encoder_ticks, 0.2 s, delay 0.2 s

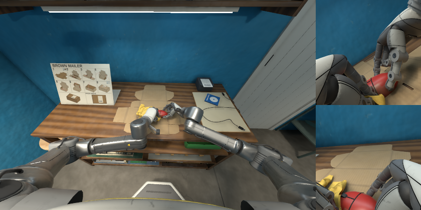R joints 28 39 -56 113 18 -42 91, 590 -19 848, -1 71 -70, 100 2 0, 28, tips 14 21 133, 16 82 135, 7 47 74, -11 45 66. L joints 30 36 -70 119 -19 -67 82, 553 29 846, 37 -20 -91, -90 18 -41, 0, tips 18 -46 134, 25 -57 136, 5 -51 136, -11 -48 130. Torso joints 732. Base. Head 3 47. Camera 132 3 1430, 68 3 -74, 5 -100 0
2372,2489,1412,3328,2257,1574,3087,28,14,21,133,16,82,135,7,47,74,-11,45,66,2387,2455,1249,3399,1833,1283,2983,0,18,-46,134,25,-57,136,5,-51,136,-11,-48,130,732,0,0,2048,2078,2587

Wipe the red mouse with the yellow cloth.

2370,2486,1409,3322,2256,1575,3086,13,17,30,132,17,69,134,7,47,73,-11,45,65,2394,2448,1250,3398,1839,1275,2981,0,23,-82,114,18,-29,124,5,-40,128,-11,-46,129,732,0,0,2048,2078,2587
